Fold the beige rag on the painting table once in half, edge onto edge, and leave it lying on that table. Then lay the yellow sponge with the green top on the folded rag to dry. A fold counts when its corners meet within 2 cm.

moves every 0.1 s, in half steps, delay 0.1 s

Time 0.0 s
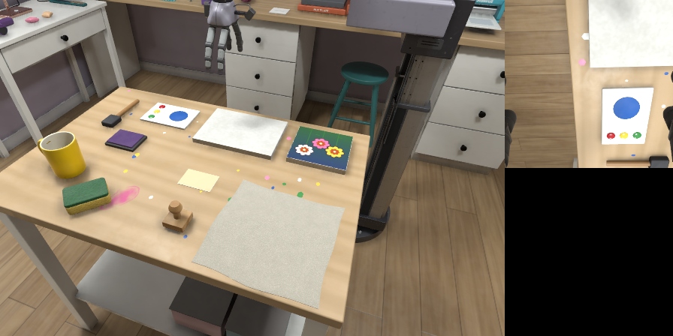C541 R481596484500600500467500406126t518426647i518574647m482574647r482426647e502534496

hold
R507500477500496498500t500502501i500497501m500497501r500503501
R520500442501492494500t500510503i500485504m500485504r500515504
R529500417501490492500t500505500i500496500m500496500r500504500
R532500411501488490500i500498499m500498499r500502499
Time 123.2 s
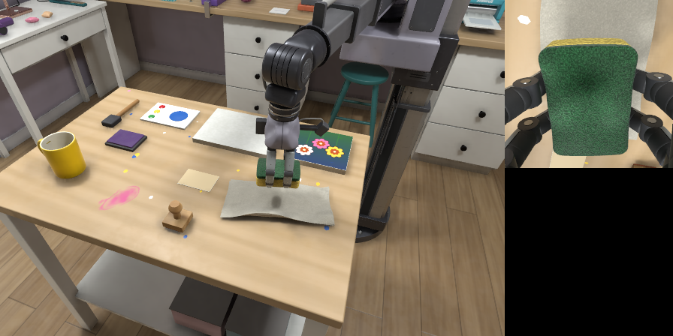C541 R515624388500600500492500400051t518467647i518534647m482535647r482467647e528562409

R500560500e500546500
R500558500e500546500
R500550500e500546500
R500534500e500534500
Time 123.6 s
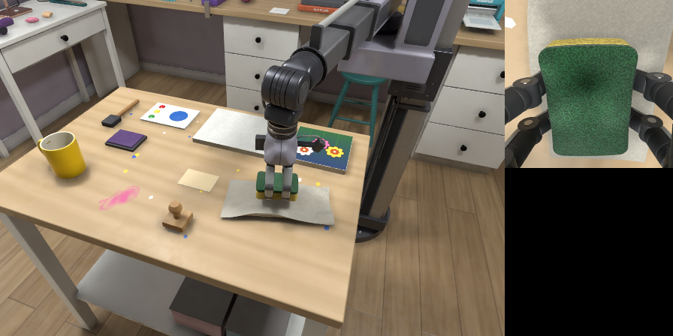C541 R515634388500600500492500400051t518467647i518534647m482535647r482467647e528572410

hold
hold
hold
hold
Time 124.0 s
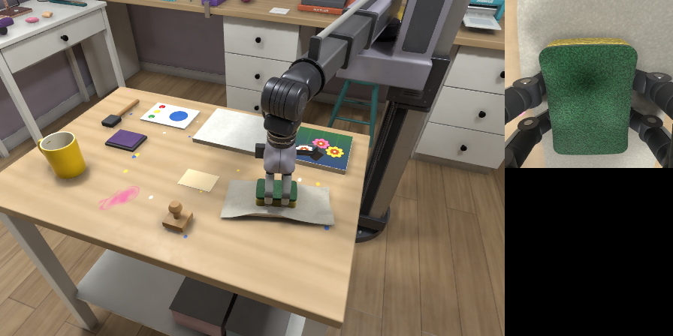C541 R515638388500600500492500400051t518467647i518534647m482535647r482467647e528577410

hold
Rt500501500i500498500m500497500r500502500
Rt500496500i500503500m500503500r500496500
Rt500490500i500509500m500509500r500490500
Rt500490500i500510500m500510500r500489500
Rt500492500i500509500m500508500r500491500
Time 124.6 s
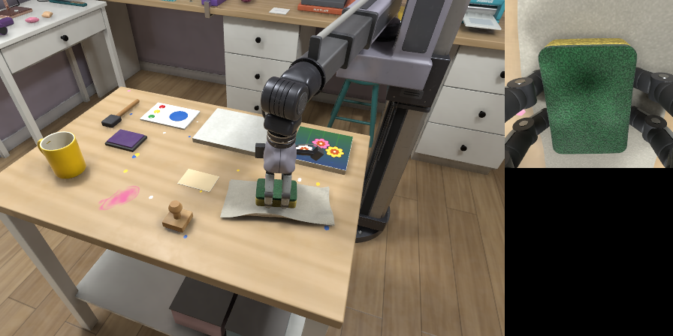C541 R515638388500600500492500400063t518460647i518539647m482540647r482460647e528577410

Rt500496500i500505500r500496500
Rt500499500
Rm500500499
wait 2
R500498500
R500488500e500488500
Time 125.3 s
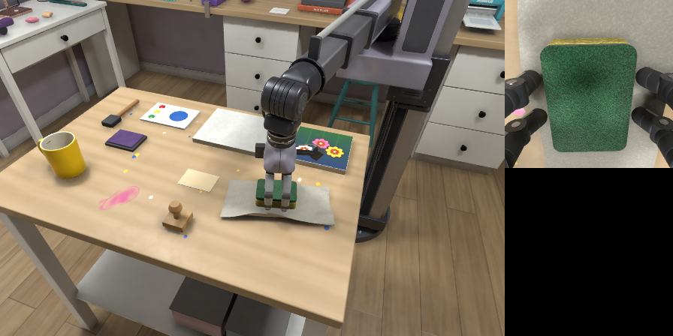C541 R515638388500600500492500400075t518455647i518545647m482545646r482454647e528577410

R500472500e500472500
R500456500e500460500
R500446500e500454500
R500440500e500454500
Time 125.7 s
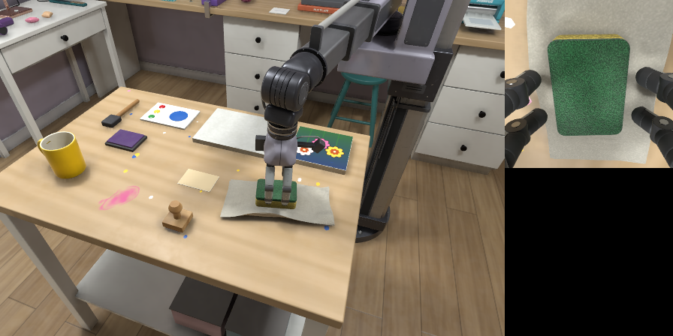C541 R515632388500600500492500400075t518455647i518545647m482545646r482454647e528572410

R500440500e500454500
R500440500e500454500
R500440500e500454500
R500440500e500454500
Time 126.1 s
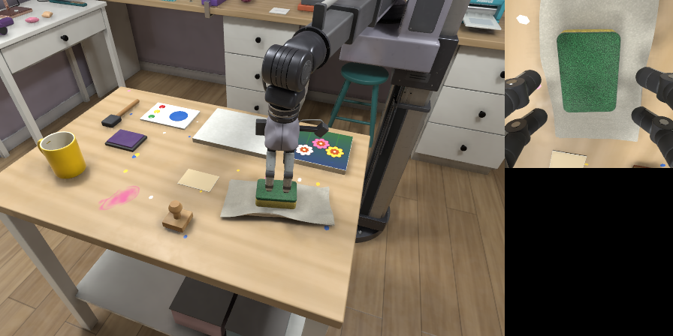C541 R515622388500600500492500400075t518455647i518545647m482545646r482454647e528562410

R500442500e500454500
R500440500e500454500
R500442500e500454500
R500450500e500454500
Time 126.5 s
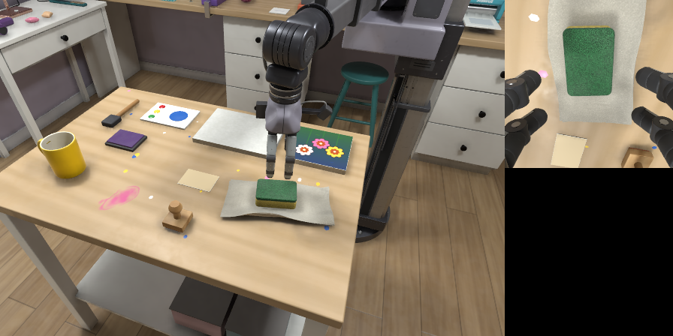C541 R515612388500600500492500400075t518455647i518545647m482545646r482454647e528552410

R500462500e500462500
hold
hold
hold
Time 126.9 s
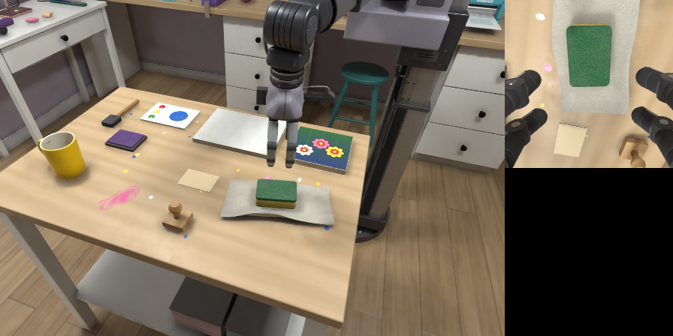C541 R515606388500600500492500400075t518455647i518545647m482545646r482454647e528544410

hold
hold
hold
hold
